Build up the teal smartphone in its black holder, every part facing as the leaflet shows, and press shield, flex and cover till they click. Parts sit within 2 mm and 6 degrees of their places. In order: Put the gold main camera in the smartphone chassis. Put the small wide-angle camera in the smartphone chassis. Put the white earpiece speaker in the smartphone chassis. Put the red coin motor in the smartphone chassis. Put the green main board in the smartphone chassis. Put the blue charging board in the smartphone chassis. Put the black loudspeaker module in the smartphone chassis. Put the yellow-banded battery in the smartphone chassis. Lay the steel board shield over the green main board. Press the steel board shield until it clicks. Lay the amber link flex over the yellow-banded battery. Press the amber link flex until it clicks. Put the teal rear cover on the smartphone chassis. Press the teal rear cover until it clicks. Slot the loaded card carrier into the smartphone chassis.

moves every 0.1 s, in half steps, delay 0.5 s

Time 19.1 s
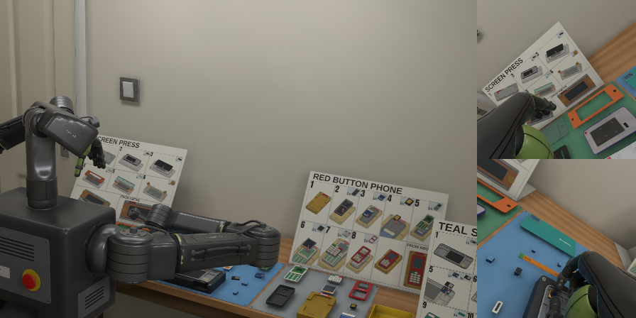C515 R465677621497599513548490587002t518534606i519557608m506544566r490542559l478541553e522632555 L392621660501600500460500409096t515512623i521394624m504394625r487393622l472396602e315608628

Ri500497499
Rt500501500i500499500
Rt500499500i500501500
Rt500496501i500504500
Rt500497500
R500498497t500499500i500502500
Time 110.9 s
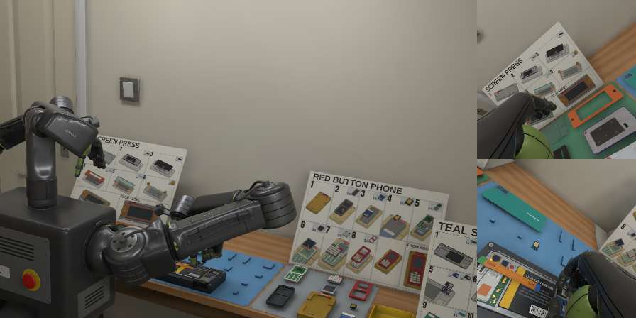C515 R485671606500600501553500585006t518532606i518562608m506544574r490540566l479539560e526599535 L392621660501600500460500409096t515512623i521394624m504394625r487393622l472396602e315608628

hold
R501506498500498500500
R503512500
R503514500
R500512500
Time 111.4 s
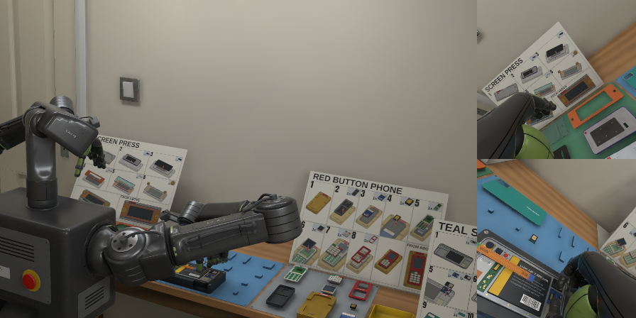C515 R489673603500600501548500588006t518532606i518562608m506544574r490540566l479539560e529605528 L392621660501600500460500409096t515512623i521394624m504394625r487393622l472396602e315608628

R498510499500498500500
R498508499
Re504512498
hold
Ri500500501
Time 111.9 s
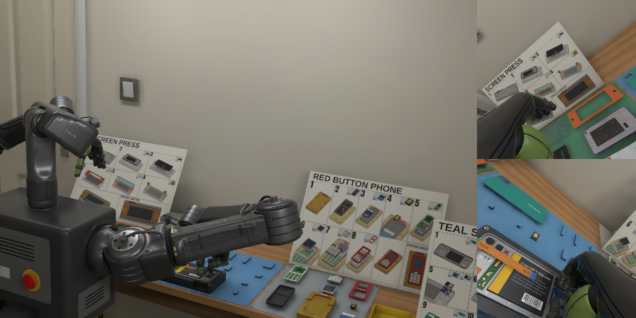C515 R490676603500600500548500588006t518532606i518562608m506544574r490540566l479539560e529606528 L392621660501600500460500409096t515512623i521394624m504394625r487393622l472396602e315608628

hold
hold
hold
Rt500505500i500496501
hold
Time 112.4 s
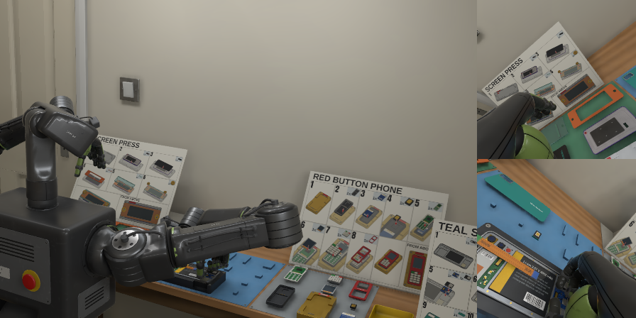C515 R490678603500600500547500588006t518532606i518562607m506543574r490540566l479539560e529608528 L392621660501600500460500409096t515512623i521394624m504394625r487393622l472396602e315608628

Ri501495500
Ri501495500
Rt500501500i501495500
Rt500501500i500495500
Rt500502500i500497500
Rt500503500
